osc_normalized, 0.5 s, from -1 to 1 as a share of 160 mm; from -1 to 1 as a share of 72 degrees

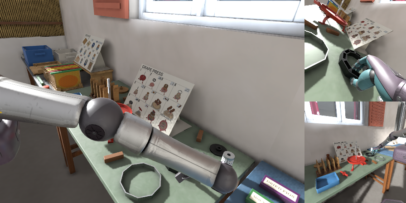R 625 -271 19, 14 27 -95, 45 84 30, 17, tips 15 32 123, 24 64 125, 6 64 125, -10 40 62, -21 40 56. Base. Camera 195 -563 569, 56 69 -46, 79 -61 5

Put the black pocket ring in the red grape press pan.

[-0.002, 0.007, 0.510, 0.000, 0.000, 0.000, 0.92, 0.000, 0.000, 0.000, 0.000, 0.000, 0.000, 0.000, 0.000, 0.000, 0.001, 0.002, -0.024, -0.005, 0.003, -0.016, 0.000, 0.000, 0.000]
